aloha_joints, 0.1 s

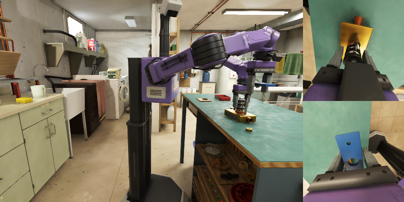R joints 110 45 88 96 -31 -124 -18, 508 -186 209, 0 0 -100, -92 -40 0, 58. L joints 115 19 62 90 90 85 -29, 509 44 83, 0 0 -100, 91 41 0, 60. Torso joints 742. Base. Camera 260 -958 307, -28 93 -22, 96 29 0
[2.005, 0.330, 1.081, 1.577, 1.571, 1.490, -0.508, 0.64, 1.916, 0.777, 1.528, 1.673, -0.550, -2.168, -0.314, 0.62, 0.742, 0.000, 0.000, 0.000]

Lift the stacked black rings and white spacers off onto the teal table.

[1.996, 0.331, 1.079, 1.584, 1.565, 1.475, -0.494, 0.64, 1.917, 0.779, 1.528, 1.673, -0.548, -2.169, -0.314, 0.58, 0.742, 0.000, 0.000, 0.000]
